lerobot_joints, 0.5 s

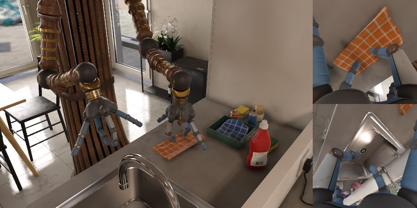R joints -47 -15 62 123 11 -87 8, 558 -435 1060, 45 -12 -88, 85 -24 47, 47, tips 0 -34 179, 145 0 158, 0 33 179, -144 0 160. L joints -29 34 -5 58 3 -93 110, 682 -124 957, 0 0 -100, -22 -98 0, 47, tips 0 33 179, 145 0 159, 0 -33 179, -146 0 158. Torso joints 632. Base. Camera 1223 -991 1686, -54 69 -48, 80 60 -3
{"right_j1.pos": -47.3, "right_j2.pos": -15.2, "right_j3.pos": 61.8, "right_j4.pos": 123.2, "right_j5.pos": 11.0, "right_j6.pos": -87.2, "right_j7.pos": 7.6, "right_grip.pos": 24, "right_thumb_x.pos": 0.0, "right_thumb_y.pos": -33.5, "right_thumb_z.pos": 179.1, "right_index_x.pos": 145.5, "right_index_y.pos": 0.0, "right_index_z.pos": 157.8, "right_middle_x.pos": 0.0, "right_middle_y.pos": 33.4, "right_middle_z.pos": 179.1, "right_ring_x.pos": -143.6, "right_ring_y.pos": 0.0, "right_ring_z.pos": 159.8, "left_j1.pos": -28.7, "left_j2.pos": 34.4, "left_j3.pos": -4.8, "left_j4.pos": 58.4, "left_j5.pos": 2.8, "left_j6.pos": -92.7, "left_j7.pos": 110.0, "left_grip.pos": 24, "left_thumb_x.pos": 0.0, "left_thumb_y.pos": 33.5, "left_thumb_z.pos": 179.0, "left_index_x.pos": 144.9, "left_index_y.pos": -0.3, "left_index_z.pos": 158.7, "left_middle_x.pos": 0.3, "left_middle_y.pos": -33.3, "left_middle_z.pos": 179.1, "left_ring_x.pos": -145.9, "left_ring_y.pos": -0.1, "left_ring_z.pos": 157.7, "t1.pos": 631.7, "forward.pos": 0.0, "left.pos": 0.0, "turn_left.pos": 0.0}

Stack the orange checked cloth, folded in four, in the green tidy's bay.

{"right_j1.pos": -47.3, "right_j2.pos": -15.2, "right_j3.pos": 61.8, "right_j4.pos": 123.2, "right_j5.pos": 11.0, "right_j6.pos": -87.2, "right_j7.pos": 7.6, "right_grip.pos": 24, "right_thumb_x.pos": 0.0, "right_thumb_y.pos": -33.1, "right_thumb_z.pos": 179.2, "right_index_x.pos": 145.8, "right_index_y.pos": 0.0, "right_index_z.pos": 157.6, "right_middle_x.pos": 0.0, "right_middle_y.pos": 33.2, "right_middle_z.pos": 179.2, "right_ring_x.pos": -147.0, "right_ring_y.pos": 0.0, "right_ring_z.pos": 156.4, "left_j1.pos": -28.8, "left_j2.pos": 34.7, "left_j3.pos": -4.7, "left_j4.pos": 55.6, "left_j5.pos": 2.8, "left_j6.pos": -90.2, "left_j7.pos": 109.9, "left_grip.pos": 24, "left_thumb_x.pos": 0.0, "left_thumb_y.pos": 33.4, "left_thumb_z.pos": 179.0, "left_index_x.pos": 145.4, "left_index_y.pos": -0.3, "left_index_z.pos": 158.3, "left_middle_x.pos": 0.3, "left_middle_y.pos": -33.3, "left_middle_z.pos": 179.1, "left_ring_x.pos": -146.2, "left_ring_y.pos": -0.1, "left_ring_z.pos": 157.6, "t1.pos": 631.7, "forward.pos": 0.1, "left.pos": 0.0, "turn_left.pos": 0.0}
